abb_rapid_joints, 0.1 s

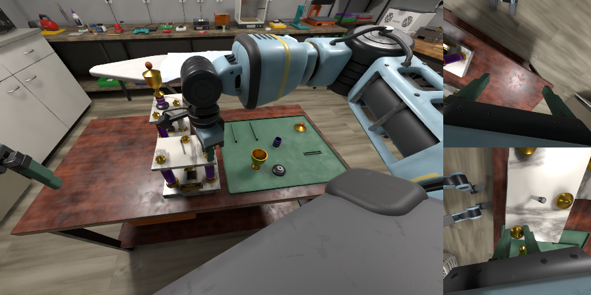R joints 134 33 -97 111 99 -85 166, 465 -115 179, 0 0 -100, 100 1 0, 26. L joints 128 54 -79 110 -81 103 -122, 477 265 246, 0 0 -100, 0 100 0, 110. Torso joints 336. Base. Head -26 49. Camera 207 -34 513, 59 -28 -76, -44 -90 0
T_ROB_R: MoveAbsJ [133.7,32.8,-97.4,110.7,98.9,-85.5,166.4], vmax, fine, tool0;
T_ROB_R: g_MoveTo 25.9;
T_ROB_L: MoveAbsJ [128.1,53.6,-79.1,110.5,-80.8,103.5,-121.7], vmax, fine, tool0;
T_ROB_L: g_MoveTo 110.0;
Set_torso [336.4];
Set_base [0.0,0.0,0.0];
Set_head [-25.9,49.2];

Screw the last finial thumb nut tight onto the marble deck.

T_ROB_R: MoveAbsJ [133.6,32.9,-97.1,110.5,98.9,-85.7,164.2], vmax, fine, tool0;
T_ROB_R: g_MoveTo 40.9;
Set_base [-0.1,-0.1,0.0];
